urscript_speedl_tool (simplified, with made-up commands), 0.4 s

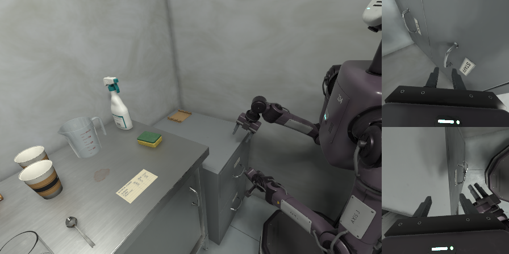R 217 608 817, -33 94 12, 77 34 -54, 70. L 248 823 733, -14 58 80, -58 -70 41, 32. Base. Camera 1401, -5 54 84, 100 9 0

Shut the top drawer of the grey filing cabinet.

halt
